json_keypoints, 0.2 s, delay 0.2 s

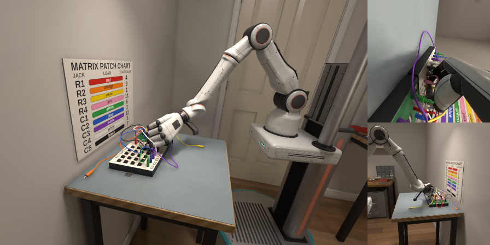R 749 175 45, 84 -7 -53, 8 100 0, 0, tips 21 56 154, 26 80 157, 9 63 93, -14 60 83, -31 58 75. Base. Camera 587 861 413, 0 -94 -34, -100 -3 9
{"arm": {"points": [647.8, 182.7, 109.2, 748.5, 164.9, 45.5, 750.0, 184.8, 45.5], "thumb": [21.4, 56.0, 154.3], "index": [25.7, 80.4, 156.9], "middle": [9.2, 63.2, 93.2], "ring": [-14.0, 59.9, 82.8], "little": [-30.6, 58.2, 75.3]}, "base": [0.0, 0.0, 0.000]}

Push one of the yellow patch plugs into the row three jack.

{"arm": {"points": [643.5, 180.5, 92.9, 743.5, 163.2, 28.2, 744.9, 183.2, 28.0], "thumb": [27.2, 77.2, 142.2], "index": [29.8, 60.4, 144.4], "middle": [9.2, 63.2, 92.2], "ring": [-14.1, 60.2, 82.2], "little": [-30.6, 58.2, 74.3]}, "base": [0.0, -0.1, -0.001]}
